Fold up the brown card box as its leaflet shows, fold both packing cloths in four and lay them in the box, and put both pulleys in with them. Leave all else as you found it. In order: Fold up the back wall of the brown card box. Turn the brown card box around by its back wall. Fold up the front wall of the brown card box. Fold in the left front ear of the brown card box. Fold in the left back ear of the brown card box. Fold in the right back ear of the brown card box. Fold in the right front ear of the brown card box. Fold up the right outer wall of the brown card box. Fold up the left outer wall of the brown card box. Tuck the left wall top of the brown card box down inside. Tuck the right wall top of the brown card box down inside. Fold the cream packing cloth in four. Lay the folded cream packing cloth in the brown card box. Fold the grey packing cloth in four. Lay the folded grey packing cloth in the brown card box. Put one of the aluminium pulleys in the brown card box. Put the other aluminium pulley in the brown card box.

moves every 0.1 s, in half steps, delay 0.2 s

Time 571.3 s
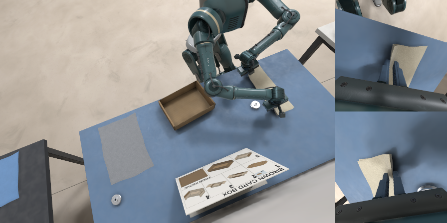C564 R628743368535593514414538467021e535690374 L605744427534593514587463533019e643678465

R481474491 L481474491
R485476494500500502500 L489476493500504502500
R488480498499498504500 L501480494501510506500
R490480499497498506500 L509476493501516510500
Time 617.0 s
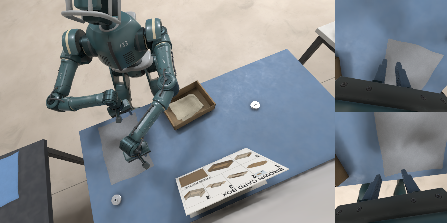C564 R411718352500600500409500458050e338676359 L438718295500600500409500459022e478658358

B508480481
B507485485
B505490490
B503495494
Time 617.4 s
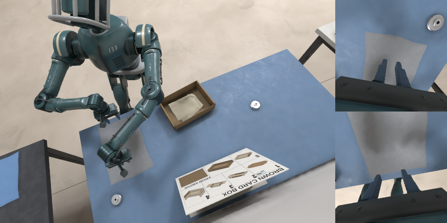C564 R397718349500600500407500464050e324676359 L420718290500600500407500464022e464658350

hold
hold
hold
hold
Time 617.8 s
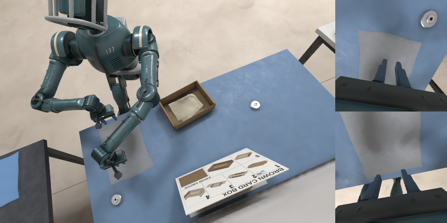C564 R395718348500600500406500465050e322676360 L418718289500600500406500465022e462658349

hold
R500518500 L502518500500500500528
R502538498 L502540500
R501556496500498500500 L504558499500498500500
R501562494 L504564497
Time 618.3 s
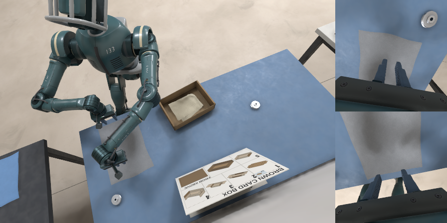C564 R395721348500600500406500465050e322678360 L418720289500600500406500465028e462660349

R501566496 L504570499500498500500
R501564496 L502568500
R501558496500498500500 L504560499500498500500
R502548498 L502548500
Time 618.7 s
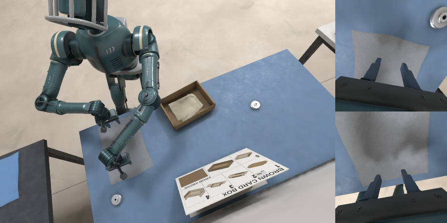C564 R395735347500600500407500464050e322684362 L418736289500600500407500464050e461668349

R500538498 L502538500
R500530500 L500530500
R500522500 L500522500
R500518500 L498518500
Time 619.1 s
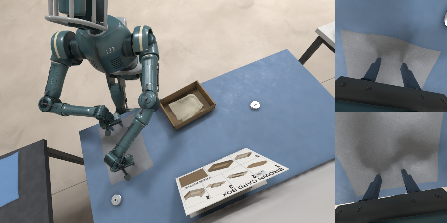C564 R395743347500600500407500463050e322688363 L419744289500600500407500463050e459673350

R500514500 L500514500
R500510500 L500510500e494498499
hold
hold
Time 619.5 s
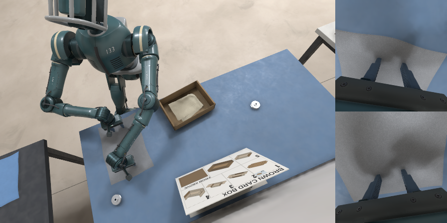C564 R395746347500600500407500463050e322689363 L419747289500600500407500463050e458674350

hold
R500506500500500500497 L500504500500500500497
hold
R500506500500500500497 L500504500500500500497
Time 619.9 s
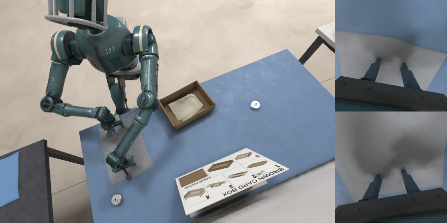C564 R396746346500600500407500463047e322689363 L419747289500600500407500463047e458674350

hold
R498506500500500500497 L500504498500500502497
hold
R498506500500500502497 L500504500500500500497
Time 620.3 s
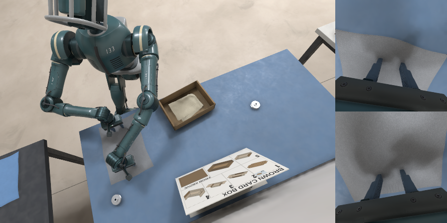C564 R396746346501600500407500463042e322689363 L419747289500600500407500463041e458674350

hold
R500506500500500500497 L498504500500502500497
hold
R498506500500500500497 L498504500500500502497
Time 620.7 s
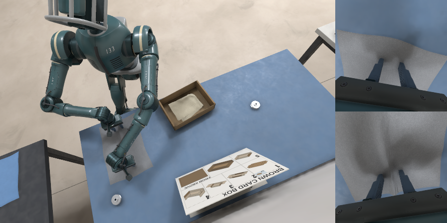C564 R396746346500600500407500463036e322689363 L419747289501600500407500463035e458674350

hold
R498506500500500502497 L500504500500500500497
hold
R498506500502500500497 L500504500500500500497
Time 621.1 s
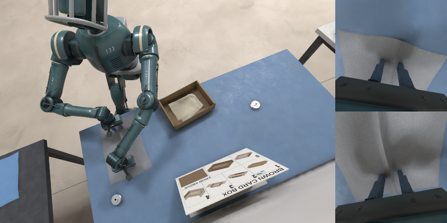C564 R396746346500600499407500463030e322689363 L419747289500600500407500463029e458674350

hold
R498506500500502502497 L498504500500500502497
hold
R500506502500500500497 L500504500500500500497
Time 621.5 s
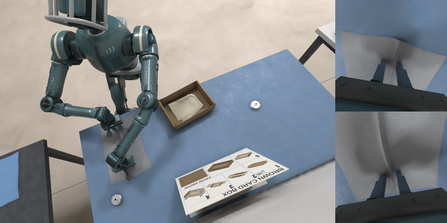C564 R395746346500600500407500463025e322689363 L419747289500600500407500463023e458674350

hold
R498506500500500500497 L498504500500500500497
hold
R498506500500500502497 L498504500500500500497
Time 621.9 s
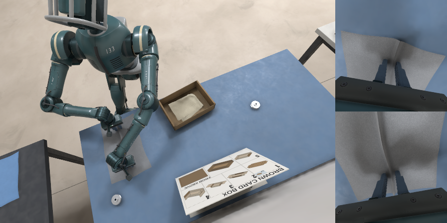C564 R396746346500600499407500463019e322689363 L419747289500600500407500463017e458674350

hold
R498506500502500500497 L500504500500500500497
hold
R498506500500500500497 L500504500500500502497
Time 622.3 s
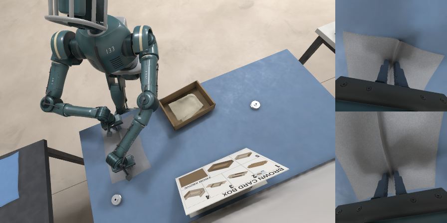C564 R396746346500600500407500463014e322689363 L419747289500600500407500463012e458674350

hold
R500506502500500502497 L500504500502502500497
hold
R498506500500500500497 L500504500500500500500
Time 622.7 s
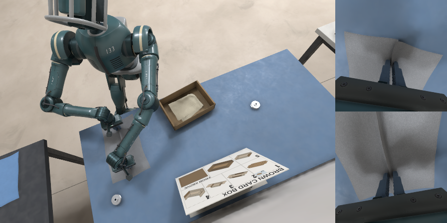C564 R396746346500600500407500463007e322689363 L419747288500600500407500463002e458674350

hold
hold
L500504500500500500496
hold
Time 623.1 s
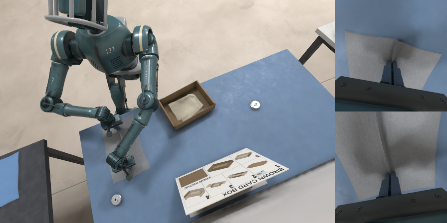C564 R396746346500600499407500463002e322689363 L419747288500600500407500463002e458674350

hold
L500504502502500500508
hold
hold
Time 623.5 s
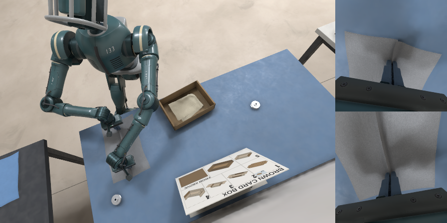C564 R396746346500600499407500463002e322689363 L419747289500600500407500463002e458674350

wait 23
R498500500 L498498500500500500506
R498492500 L498490500
R498480500 L498480498
R496472499 L496470499
R494468497 L496466499
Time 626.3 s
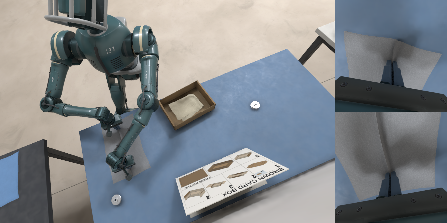C564 R395745346500600500407500463002e322688363 L419746289500600500407500463002e458673350

R494466497 L494466497
R494464497 L492466497
R492466497 L490466497
R489466495 L489466495
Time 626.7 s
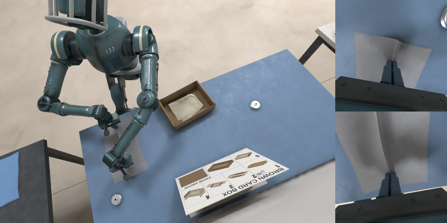C564 R394739346500600499407500463002e321685362 L417739288500600500407500463002e458670349

R490468497 L489468495
R490466497 L489468495
R491466495 L492466497
R489468495 L492466497
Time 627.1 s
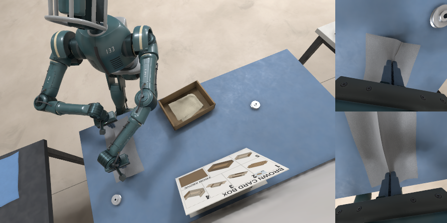C564 R392732345500600499407500463002e319681362 L415732287500600500407500463002e456666349

R489468495 L489468495
R489466495 L489468495
R490468497 L489468495
R491468495 L490468497
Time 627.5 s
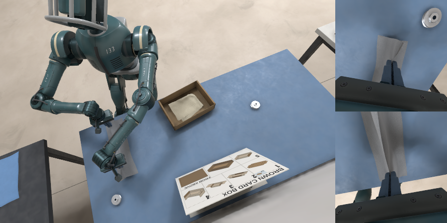C564 R390724344500600499407500463002e317678362 L413724286500600500407500463002e454663349

R491470495502500500500 L492470497
R492476497 L494476497
R494484499 L495484497
R498490498 L496492499
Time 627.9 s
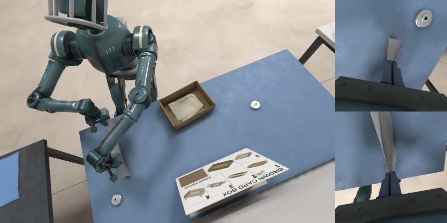C564 R388718343500600500407500463002e316675361 L411719286500600500407500463002e451660349

R500498500
R504504501500500502500e500500498 L504502501e512492498
R509508505498500502500e512504496 L510506503498500502500
R515510506498500502500 L517510506
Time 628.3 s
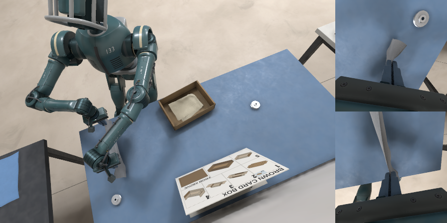C564 R387716343500600500407500463002e316674361 L411717285500600500407500463002e450659349

R519512507499500504500 L519514507499500504500
R523516509499500506500 L521518509499500506500
R526518511497500506500e527492490 L526520511499500508500
R526520511497500506500e531478488 L526520511497500508500
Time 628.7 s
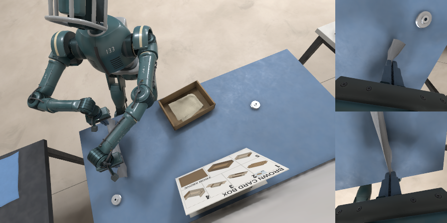C564 R391719345498600499407497463002e320675360 L414719287498600499407497463002e459660349

R525520509495500509500e533484489 L525518509497500508500
R525520509495500509500e539496491 L525520509497500508500
R526520511497500508500 L525520509497500508500
R524520511497500508500 L524522511495500509500
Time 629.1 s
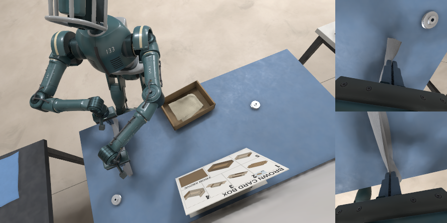C564 R396723347492600496407491463002e327672358 L419723289492600497407491463002e470662350

R524520511497500508500 L526518511495500509500
R524522511497500508500 L526520511497500508500
R526524511497500508500 L523522509497500508500
R523522509495500509500 L523524509497500508500
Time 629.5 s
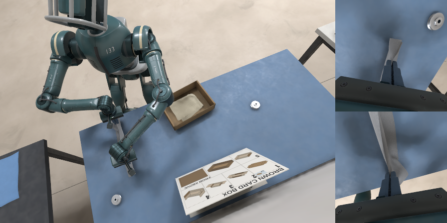C564 R401727349486599494408485464002e335674357 L425728291486599494408484464002e480664352

R523522509495500509500 L523524509497500508500
R523522509497500508500 L523524509497500508500
R524524511497500508500e538492499 L523522509497500508500
R523522509497500506500e540484499 L523522509497500508500
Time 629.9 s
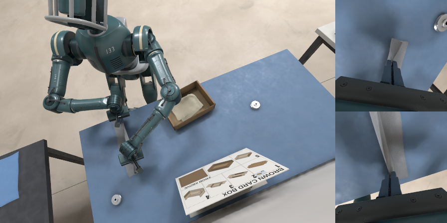C564 R406732351479597492409478464002e344675357 L430733293480598492409478464002e488668356

R523522509497500506500e538488501 L523522509495500509500
R523522509497500508500e539502505 L523522509495500509500
R523522509495500509500 L523524509497500508500
R523522509495500509500 L523522509497500508500
